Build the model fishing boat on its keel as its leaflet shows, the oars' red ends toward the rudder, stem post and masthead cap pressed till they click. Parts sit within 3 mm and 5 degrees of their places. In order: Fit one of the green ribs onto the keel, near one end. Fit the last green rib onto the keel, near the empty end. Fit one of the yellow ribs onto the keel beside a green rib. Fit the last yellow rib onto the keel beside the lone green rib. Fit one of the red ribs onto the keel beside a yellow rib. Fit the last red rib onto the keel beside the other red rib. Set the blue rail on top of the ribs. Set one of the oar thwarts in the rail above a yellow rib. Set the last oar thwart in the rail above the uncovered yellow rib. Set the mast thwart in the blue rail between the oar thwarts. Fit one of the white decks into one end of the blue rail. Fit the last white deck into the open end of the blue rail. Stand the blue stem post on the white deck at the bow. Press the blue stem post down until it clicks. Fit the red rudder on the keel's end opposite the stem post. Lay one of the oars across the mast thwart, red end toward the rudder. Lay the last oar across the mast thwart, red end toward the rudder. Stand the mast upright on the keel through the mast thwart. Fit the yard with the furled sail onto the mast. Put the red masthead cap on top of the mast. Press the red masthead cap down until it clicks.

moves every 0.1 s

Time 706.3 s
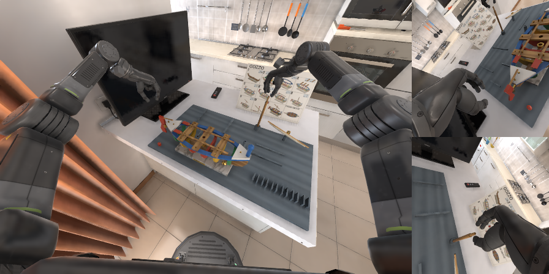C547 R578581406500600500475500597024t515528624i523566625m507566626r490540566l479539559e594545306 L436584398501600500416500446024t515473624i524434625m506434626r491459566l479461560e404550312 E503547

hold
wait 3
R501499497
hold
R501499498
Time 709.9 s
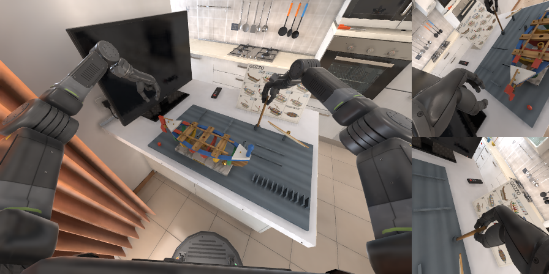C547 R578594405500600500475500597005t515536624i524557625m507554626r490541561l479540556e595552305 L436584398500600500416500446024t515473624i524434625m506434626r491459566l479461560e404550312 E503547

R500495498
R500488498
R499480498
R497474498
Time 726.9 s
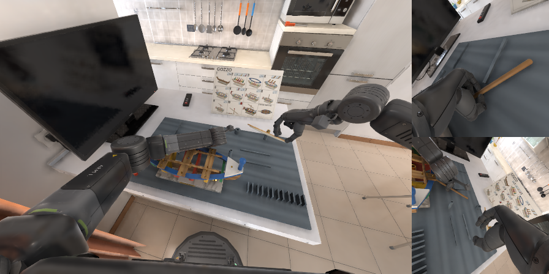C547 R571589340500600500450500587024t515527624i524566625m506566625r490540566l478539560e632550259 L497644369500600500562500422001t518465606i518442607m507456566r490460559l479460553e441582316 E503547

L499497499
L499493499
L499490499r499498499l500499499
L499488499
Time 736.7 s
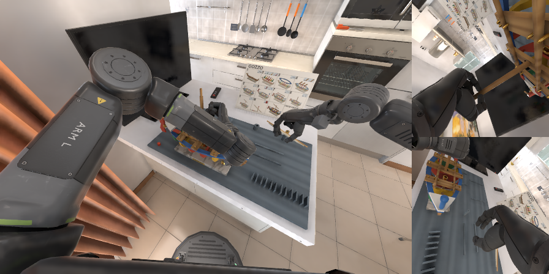C547 R571589340500600500450500587024t515527624i524566625m506566625r490540566l478539560e632550259 L494575358417503555445498417001t517465606i519443607m507455565r490458557l478459552e457528319 E503547

L499495498
L499495498
hold
L499498499
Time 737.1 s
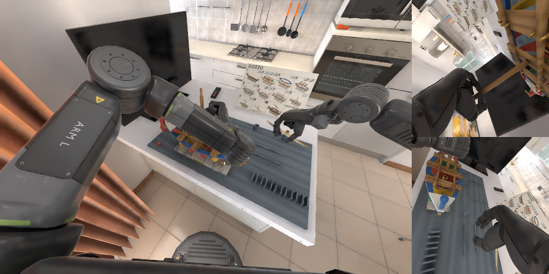C547 R571589340500600500450500587024t515527624i524566625m506566625r490540566l478539560e632550259 L494574358417503555445498417001t518465606i519443607m507455565r490458557l478459552e457527319 E503547

hold
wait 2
L499499501501500501500
L499499503501500503500
L499502502
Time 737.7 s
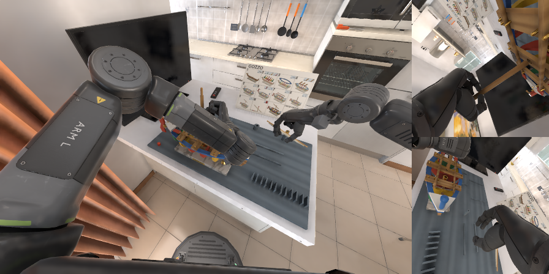C547 R571589340500600500450500587024t515527624i524566625m506566625r490540566l478539560e632550259 L494574359416501555445498416001t518465606i519443607m507455565r490458557l478459552e457527319 E503547

L499504500
L498506499
L498505499
hold
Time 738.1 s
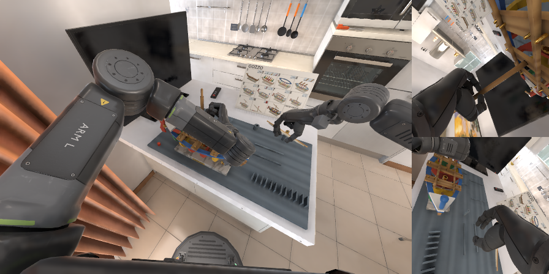C547 R571589340500600500450500587024t515527624i524566625m506566625r490540566l478539560e632550259 L494576359416500555445497416001t517465606i519443607m507455565r490458557l478459552e458529319 E503547

hold
hold
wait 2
L499497499
L499494499
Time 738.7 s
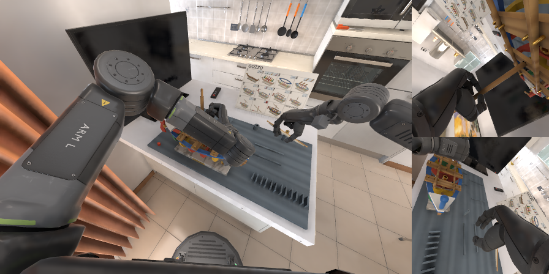C547 R571589340500600500450500587024t515527624i524566625m506566625r490540566l478539560e632550259 L494576359416500555445497417001t518465606i519443607m507455565r490458557l478459552e458529319 E503547

hold
hold
hold
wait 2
L498500498497500498500
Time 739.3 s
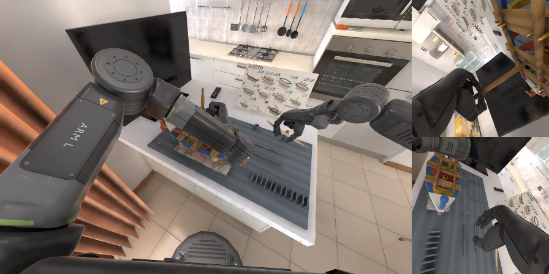C547 R571589340500600500450500587024t515527624i524566625m506566625r490540566l478539560e632550259 L494575359416500555445497417001t518465606i519443607m507455565r490458557l478459552e458528319 E503547

L498501498495500497500e492506503
L498503499496500497500
L498505499498500498500e496511503
L499505499e499509502
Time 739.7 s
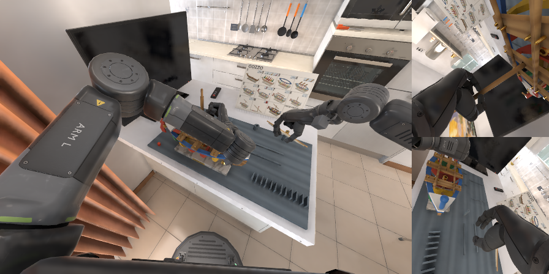C547 R571589340500600500450500587024t515527624i524566625m506566625r490540566l478539560e632550259 L494577359417506555445495417001t518465606i519443607m507455565r490458557l478459552e455531320 E503547

L499506499e500509502
hold
L498502499
hold
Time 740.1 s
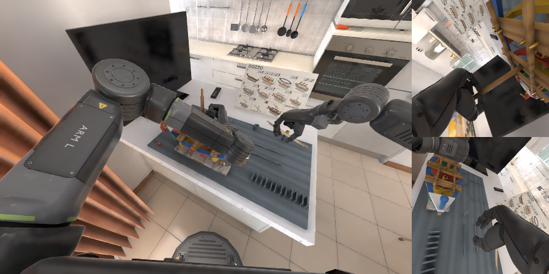C547 R571589340500600500450500587024t515527624i524566625m506566625r490540566l478539560e632550259 L494578359417506555445495417001t517465606i519443607m507455565r490458557l478459552e454533320 E503547

hold
hold
L499504499
L499510500
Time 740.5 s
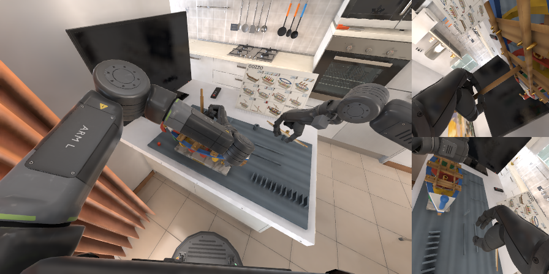C547 R571589340500600500450500587024t515527624i524566625m506566625r490540566l478539560e632550259 L494580359417506555445495417001t517465606i519443607m507455565r490458557l478459552e454533321 E503547

L499515500499500499500e502514502
L498516500e498518503
L498516500499500499500e498519503
L498513500
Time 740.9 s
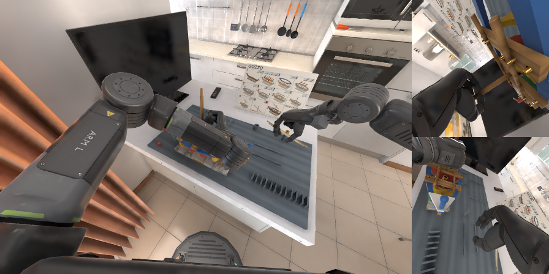C547 R571589340500600500450500587024t515527624i524566625m506566625r490540566l478539560e632550259 L494586359417508555445494417001t517465606i519443607m507455565r490458557l478459552e454540322 E503547

L499510499
L499509499
L499507499t501496499i500503499
L499506499t501497499i500502499
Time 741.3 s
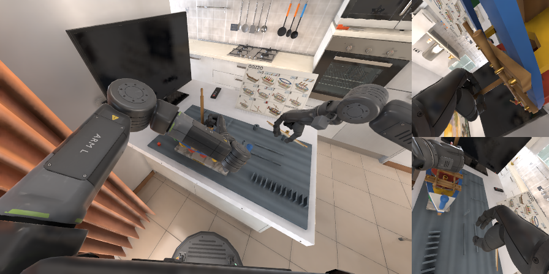C547 R571589340500600500450500587024t515527624i524566625m506566625r490540566l478539560e632550259 L494590359417508555445494417001t518465606i519443607m507455565r490458557l478459552e454543322 E503547

L499504499t500499500i500501500
Lt500501500i500500499
Lt500502500i500499500
Lt500503501i500498500
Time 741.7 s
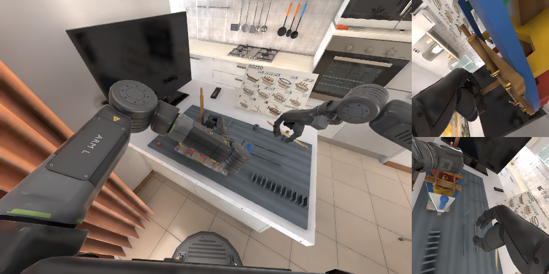C547 R571589340500600500450500587024t515527624i524566625m506566625r490540566l478539560e632550259 L494591359417508555445494417003t517466606i519442607m507455565r490458557l478459552e455544322 E503547

Lt500503500i500497500
Lt500505500i499494500m500501503r500502502l500501502
Li499494500m500501506r500501504l500500503
Lm500500506l501502505
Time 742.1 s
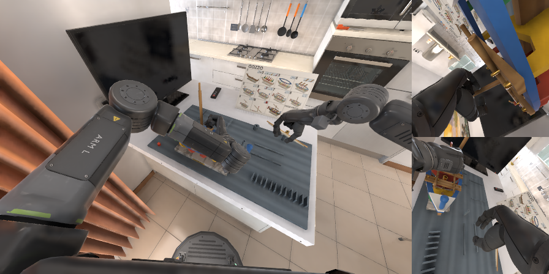C547 R571589340500600500450500587024t515527624i524566625m506566625r490540566l478539560e632550259 L494591359417508555445494417010t517472606i518436607m507456569r490459560l478459554e455544322 E503547

Lm500500505r500500502l500500503
Lm500500504r500500502l500500502
Lr500500502l500500502
hold
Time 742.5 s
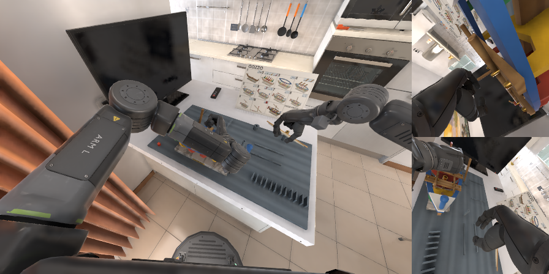C547 R571589340500600500450500587024t515527624i524566625m506566625r490540566l478539560e632550259 L494591359417508555445494417011t517472606i518435607m507456574r490459563l478460558e455544322 E503547

Lr500500502
Lr500500502l501500501
hold
Ll501501501
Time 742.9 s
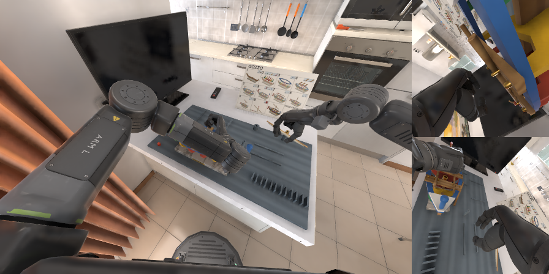C547 R571589340500600500450500587024t515527624i524566625m506566625r490540566l478539560e632550259 L494591359417508555445494417011t517472606i518435607m507456574r490459565l479460559e455544322 E503547

Lr500501501
hold
hold
hold
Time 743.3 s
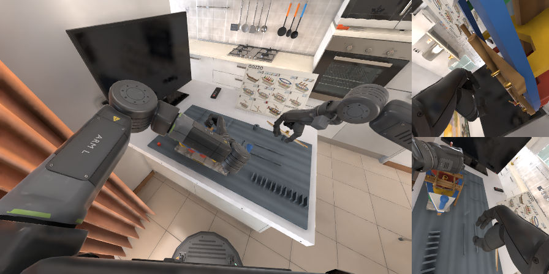C547 R571589340500600500450500587024t515527624i524566625m506566625r490540566l478539560e632550259 L494591359417508555445494417011t517472606i518435607m507456574r490460566l479461560e455544322 E503547

hold
L498493499
L498487499
L499478499
L499472498e498480498
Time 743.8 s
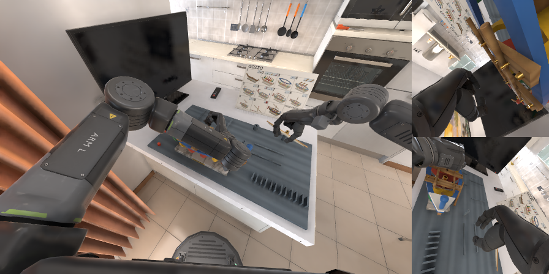C547 R571589340500600500450500587024t515527624i524566625m506566625r490540566l478539560e632550259 L494587359417508555445494417011t517472606i518435607m507456574r490460566l479461560e454541322 E503547

L499467499e497476497
L499468499e495478497
L499474499e498484497
L499481499
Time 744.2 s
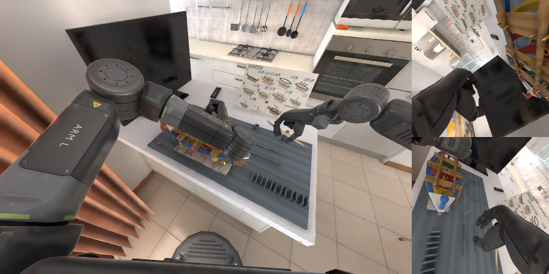C547 R571589340500600500450500587024t515527624i524566625m506566625r490540566l478539560e632550259 L494574360417508555445494417011t517472606i518435607m507456574r490460566l479461560e452532321 E503547

L499490499
hold
hold
Li500500501
Lt500502504i499496506m499500504
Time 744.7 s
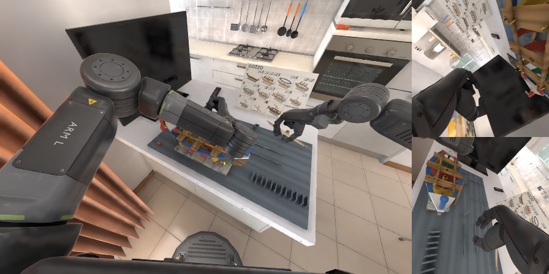C547 R571589340500600500450500587024t515527624i524566625m506566625r490540566l478539560e632550259 L494572359417508555445494417012t517472606i517434608m507456574r490460566l479461560e452530320 E503547

Lt500513514i500484516m499495523
Lt500525518i502471517m498472544
Lt499533512i504467508m497449543
Lt500526503i505481501m498449525
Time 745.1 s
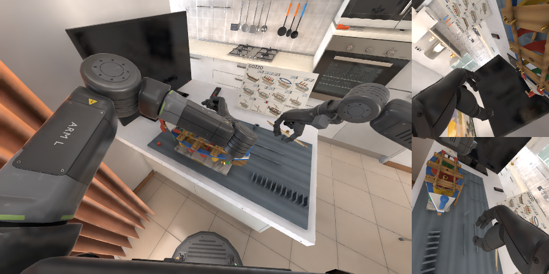C547 R571589340500600500450500587024t515527624i524566625m506566625r490540566l478539560e632550259 L494572359417508555445494417078t517502625i520400625m503419624r490460566l479461560e452530320 E503547

Lt498514499i505491499m503464507
Lt498506498i503497499m503483500
hold
hold
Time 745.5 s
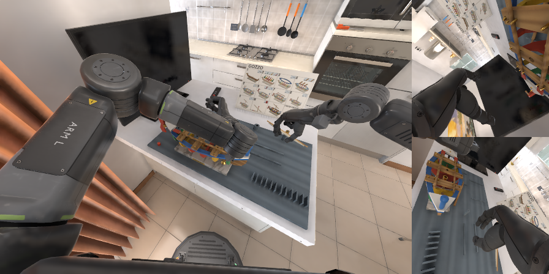C547 R571589340500600500450500587024t515527624i524566625m506566625r490540566l478539560e632550259 L494572359417508555445494417096t515511623i523398626m506394625r490460566l479461560e452530320 E503547

hold
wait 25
L500501502497500497500t500489502i501502500m500505500
L501503505494499494500t500483502i501508500m500511500
L502505510491499491500t500483501i501508499m500512500
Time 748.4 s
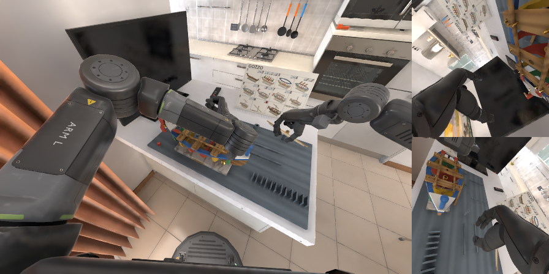C547 R571589340500600500450500587024t515527624i524566625m506566625r490540566l478539560e632550259 L495573361417513554445493417086t515502624i524403627m506399625r490460566l479461560e450531321 E503547

L503506513489499489500t500488500m500512500
L504507515488499487500t500488500i500507499m500512500
L504508516487499486500t500486500i500511500m500512500
L504508516487499486500t500487500i500513500m500512500
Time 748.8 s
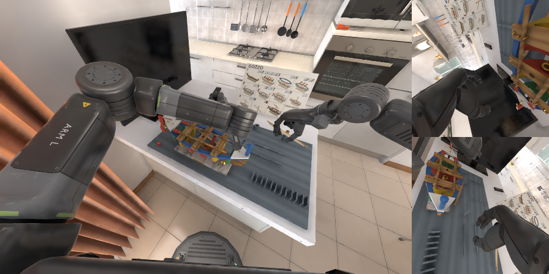C547 R571589340500600500450500587024t515527624i524566625m506566625r490540566l478539560e632550259 L497577367420536548445488417056t515485625i524414625m506415625r490460566l479461560e447534321 E503547

L503508516488499487500t500490500i500512500m500512500
L504508515488500487500t500491500i500512500m500512500
L503508515488500487500t500492500i500512500m500512500
L503507516487499486500t500497500i500507500m500505500
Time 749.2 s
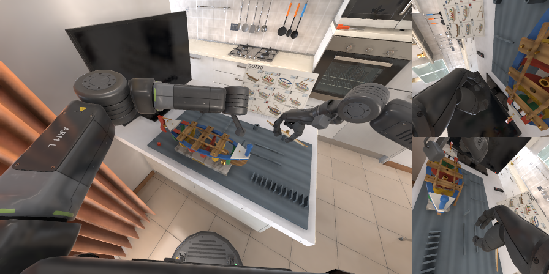C547 R571589340500600500450500587024t515527624i524566625m506566625r490540566l478539560e632550259 L499582373428557539443483419028t515473625i524430625m506430626r490460566l479461560e443538322 E503547

L503508516487499486500t500497500i500505500m500505500e496508501
L503509517488499486500t500498499i500501499m500502499e498507501
L503509516488500487500t500493498i499503499m500504499r500500498l500499498
L503509516487499487500t500499500i500501500m500501500r500500501l500499500
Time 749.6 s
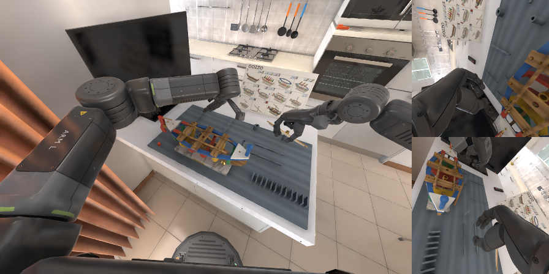C547 R571589340500600500450500587024t515527624i524566625m506566625r490540566l478539560e632550259 L502587380440576525441479422019t515469624i524435625m506435625r490460565l479461559e442542323 E503547

L503508516488499487500t500497499i500502500m500502499r500500499l500500499
L504509516488499486500t500495499i500503500m500503499r500500497l500500497
L503509516488499486500t500502500i500499500m500499500r500500501l500501501
L503510516488499487500t500499500i499500500m500501500r500500501l501500501
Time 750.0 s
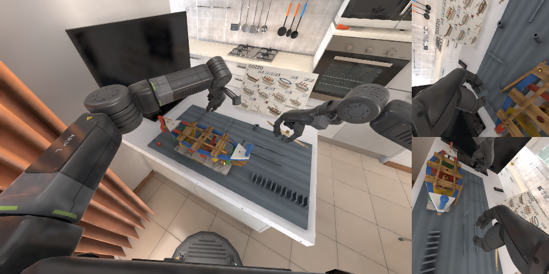C547 R571589340500600500450500587024t515527624i524566625m506566625r490540566l478539560e632550259 L504591386455589509439476425013t515465623i524437625m506438624r490460564l478461557e444547323 E503547

L503509517488499487500t500505501i500499500m500499501r500500502
L503510517487500487500r500500501l500500501
L503511516487500486500t500503501
L501517514489499487500e530502497
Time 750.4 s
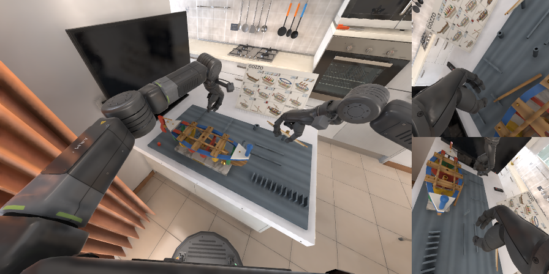C547 R571589340500600500450500587024t515527624i524566625m506566625r490540566l478539560e632550259 L507596393472595491434474429018t515470624i524436625m506437625r490460566l478461560e453550322 E503547

L499523510491499489500
L495528504494499493500
L494534497
L491535493
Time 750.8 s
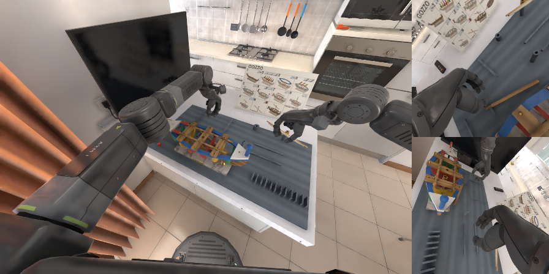C547 R571589340500600500450500587024t515527624i524566625m506566625r490540566l478539560e632550259 L506608394482596481432474431019t515470624i524436625m506437625r490460566l478461560e459554321 E503547

L491534492
L491534492
L493532492
L494527493
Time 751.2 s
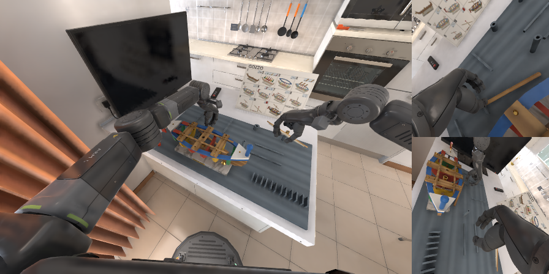C547 R571589340500600500450500587024t515527624i524566625m506566625r490540566l478539560e632550259 L504623392482597481433474431019t515470624i524436625m506437625r490460566l478461560e452563321 E503547

L495519495
L497509496
L498502498
hold
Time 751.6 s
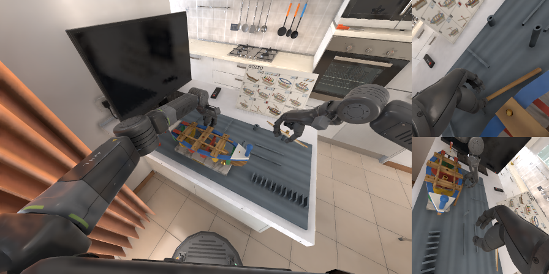C547 R571589340500600500450500587024t515527624i524566625m506566625r490540566l478539560e632550259 L502628391482597481433474431019t515470624i524436625m506437625r490460566l478461560e450567320 E503547

hold
hold
L498505497500500499500e498501501
L497512495
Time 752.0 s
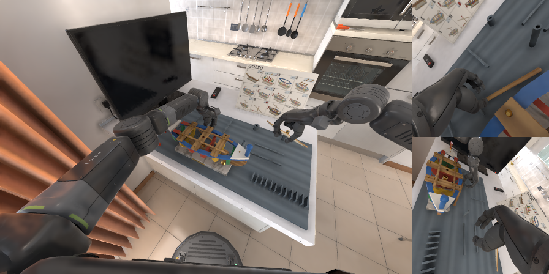C547 R571589340500600500450500587024t515527624i524566625m506566625r490540566l478539560e632550259 L502629390482597481432474431019t515470624i524436625m506437625r490460566l478461560e450566320 E503547

L495518494
L495518495
L495518495
L496515496
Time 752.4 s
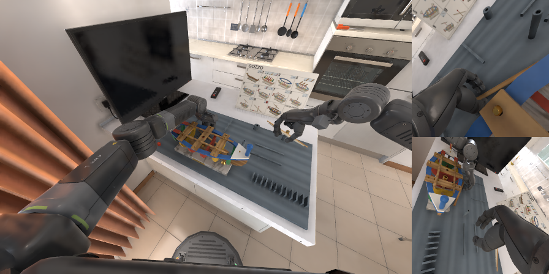C547 R571589340500600500450500587024t515527624i524566625m506566625r490540566l478539560e632550259 L501637389483597481432474431019t515470624i524436625m506437625r490460566l478461560e448570320 E503547

L498509496
L498502498
hold
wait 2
Lt500495500i500503500m500504500
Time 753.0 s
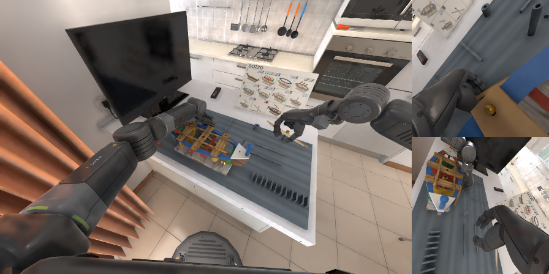C547 R571589340500600500450500587024t515527624i524566625m506566625r490540566l478539560e632550259 L501638388482597481432474431018t515470624i524436625m506437625r490460566l478461560e447572319 E503547

hold
Lt500495500i500503500m500505500
Lt500496500i500503500m500505500
Lt500501500i500503501m501500500
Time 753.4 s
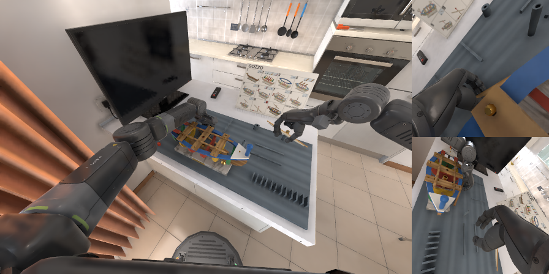C547 R571589340500600500450500587024t515527624i524566625m506566625r490540566l478539560e632550259 L501638388482597481432474431010t515466625i524440625m506441626r490460566l478461560e447572319 E503547

Lt500501500i500503501m500499500
L499499499i500505500
hold
Lt500494498i499503499m500503499r500500499l501500499
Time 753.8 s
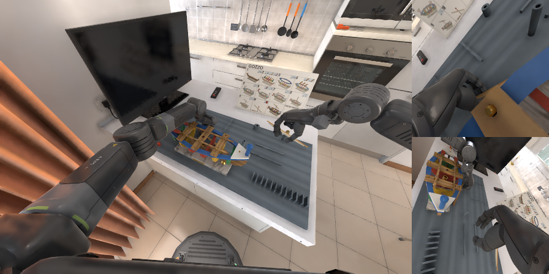C547 R571589340500600500450500587024t515527624i524566625m506566625r490540566l478539560e632550259 L501638389482597481432474431011t515468625i524443626m506440626r490460566l478461560e448572319 E503547

Lt501488497i499503498m500505498r500500497l501500497
hold
Li499504498r500500497l501500497
Lt501492497r500500497l501499497
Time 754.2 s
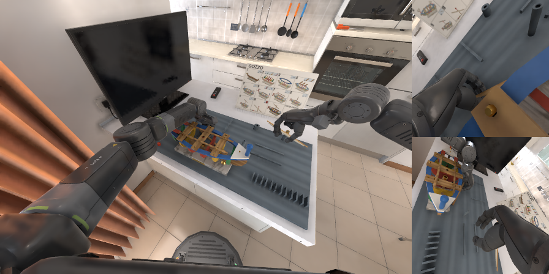C547 R571589340500600500450500587024t515527624i524566625m506566625r490540566l478539560e632550259 L501638388482597481432474431008t515465624i524442625m506441625r490460562l479461556e448572319 E503547

hold
Lr500500497l500500498
Lr500499497l500500498
hold
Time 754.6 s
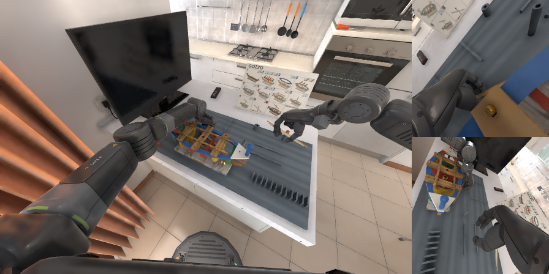C547 R571589340500600500450500587024t515527624i524566625m506566625r490540566l478539560e632550259 L501638388482597481432474431008t515465624i523443625m506442625r490460559l479460553e448572319 E503547

L499498499
L500493500r500499498l500499498
L501488501
L502482502
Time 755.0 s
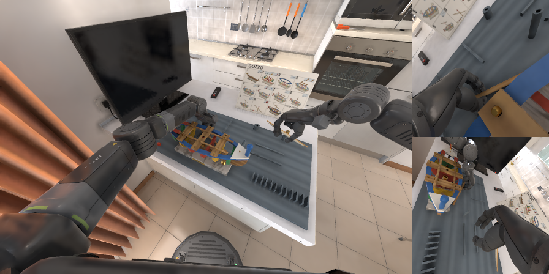C547 R571589340500600500450500587024t515527624i524566625m506566625r490540566l478539560e632550259 L501636389482597481432474431008t515465624i523443625m506442625r490459557l478459551e448571319 E503547

L502478503r499499499l500499499
L503470504
L504464504
L503459501502500499500
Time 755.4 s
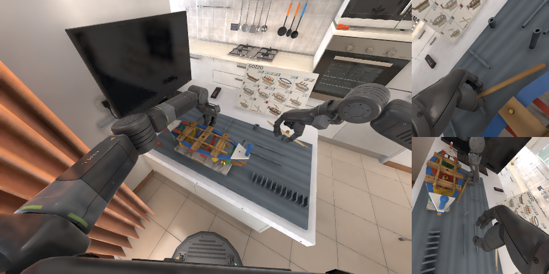C547 R571589340500600500450500587024t515527624i524566625m506566625r490540566l478539560e632550259 L503623391483597482432475431008t515465624i523443625m506442625r490458556l478458551e449565321 E503547

L500457499503500498500e485479505
L497455498503500498500
L497454497503500498500
L498454497503500498500
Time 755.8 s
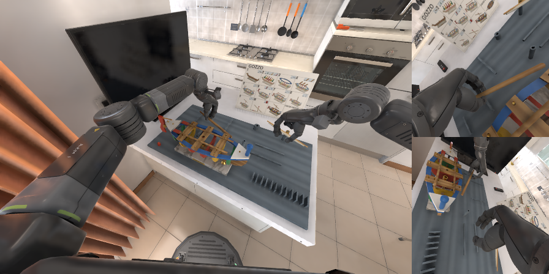C547 R571589340500600500450500587024t515527624i524566625m506566625r490540566l478539560e632550259 L503606391485598487432480430008t515465624i523443625m506442625r490458556l478458551e442557322 E503547

L498456497503500498500
L499465498503500498500
L498475498
L499487498501500499500
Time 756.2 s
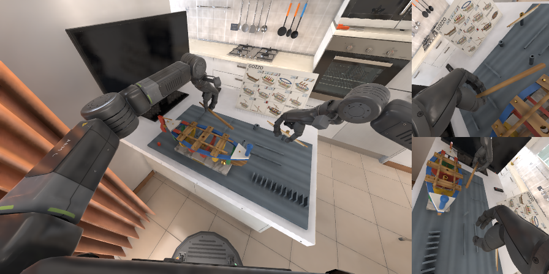C547 R571589340500600500450500587024t515527624i524566625m506566625r490540566l478539560e632550259 L503593391487599490431484429008t515465624i523443625m506442625r490458556l478458551e439551323 E503547

hold
L499499499
hold
hold
L498490496503501501500
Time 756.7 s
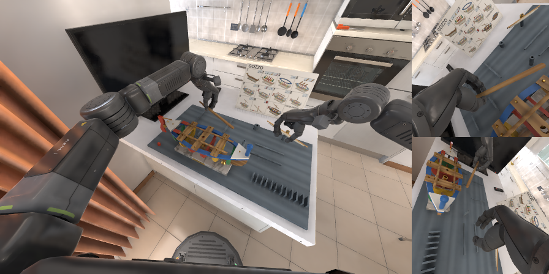C547 R571589340500600500450500587024t515527624i524566625m506566625r490540566l478539560e632550259 L503592391487599490431484429008t515465624i523443625m506442625r490458556l478458551e438551322 E503547

L498480492507504502500
L497472486513507503500e475487498
L496471480519510504500
L495474475524513505500
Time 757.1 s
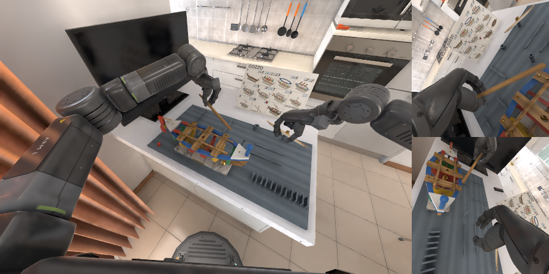C547 R571589340500600500450500587024t515527624i524566625m506566625r490540566l478539560e632550258 L502582386483598514424496435008t515465624i523443625m506442625r490458556l478458551e429547321 E503547

L495479472527516506500
L495483471528516507500
L495484471528516507500t502492498i500504499m500505498r500499500
L495485471528516507500
